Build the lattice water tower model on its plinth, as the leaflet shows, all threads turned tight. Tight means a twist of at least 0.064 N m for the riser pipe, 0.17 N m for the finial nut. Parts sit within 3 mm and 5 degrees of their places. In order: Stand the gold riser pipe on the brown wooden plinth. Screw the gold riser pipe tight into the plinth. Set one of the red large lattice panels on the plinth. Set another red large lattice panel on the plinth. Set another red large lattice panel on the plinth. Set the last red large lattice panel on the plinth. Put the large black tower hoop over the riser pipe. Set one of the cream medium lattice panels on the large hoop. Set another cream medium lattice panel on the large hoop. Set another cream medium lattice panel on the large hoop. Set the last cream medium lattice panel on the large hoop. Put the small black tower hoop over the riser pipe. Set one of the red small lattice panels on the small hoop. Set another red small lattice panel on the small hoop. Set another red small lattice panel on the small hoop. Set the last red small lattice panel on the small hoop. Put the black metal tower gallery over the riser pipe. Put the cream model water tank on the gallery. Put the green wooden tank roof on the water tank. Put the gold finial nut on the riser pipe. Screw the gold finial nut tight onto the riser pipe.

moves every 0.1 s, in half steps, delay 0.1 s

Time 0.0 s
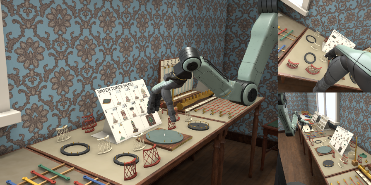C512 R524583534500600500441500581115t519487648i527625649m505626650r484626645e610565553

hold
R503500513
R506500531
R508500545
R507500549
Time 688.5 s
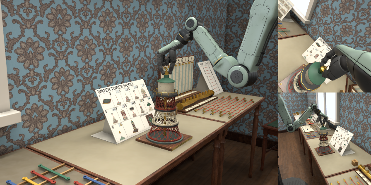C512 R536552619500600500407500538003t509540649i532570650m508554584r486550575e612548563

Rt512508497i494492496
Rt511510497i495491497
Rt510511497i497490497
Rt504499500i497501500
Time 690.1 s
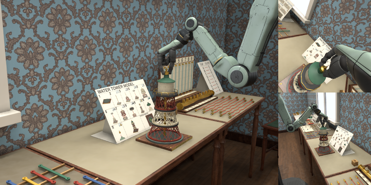C512 R536552619500600500407500538000t505544649i534568650m508554584r486550575e612548563

Rt510505499i495493497
Rt511506498i494493496
Rt511507497i493493496
Rt512508497i493492496
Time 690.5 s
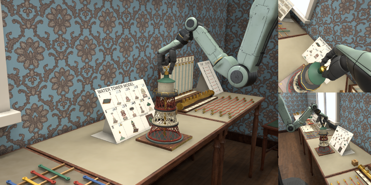C512 R536552619500600500407500538003t508540649i531570650m508554584r486550575e612548563

Rt512509497i494491497
Rt511510497i496490497
hold
Rt502498500i498502500
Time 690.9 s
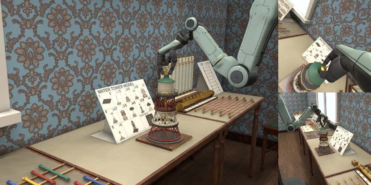C512 R536552619500600500407500538008t519537649i522574650m508554584r486550575e612548563

Rt500495500i499504500
Rt499495500i501504500
Rt494498500i506502500
Rt488503500i512498500
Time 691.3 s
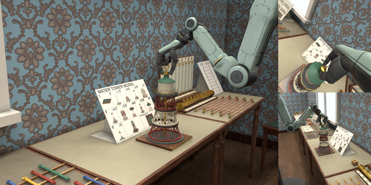C512 R536552619500600500407500538015t519532649i522577650m508554584r486550575e612548563

Rt485507500i514494500
Rt488509500i510492500
Rt496509500i503491499
Rt505510499i497490498
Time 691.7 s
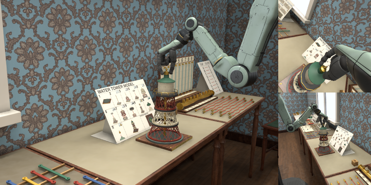C512 R536552619500600500407500538004t502539649i537571651m508554584r486550575e612548563

Rt510511499i494489497
Rt510506499
Rt510505499i495492497
Ri495493497
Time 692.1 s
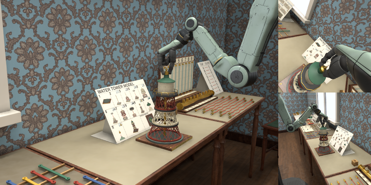C512 R536552619500600500407500538000t506543649i535568650m508554584r486550575e612548563

Rt510506499i494493497
Rt511507498i494493497
Rt512508497i494493496
Rt512509497i494492496
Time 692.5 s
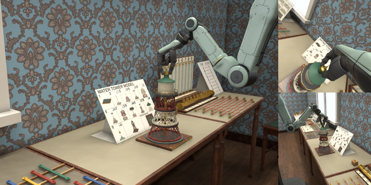C512 R536552619500600500407500538005t511539649i530571651m508554584r486550575e612548563

Rt511510497i495491496
Rt509511497i496490497
Rt504499500i497501500
Rt501496500i498503500
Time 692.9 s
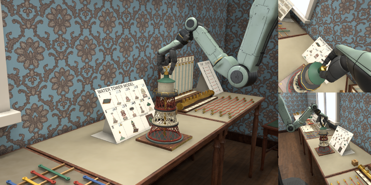C512 R536552619500600500407500538008t519537649i522574650m508554584r486550575e612548563

R500500500t500495500i500504500
Rt496497500i503503500
Rt490500500i509500500
Rt486505500i514495500
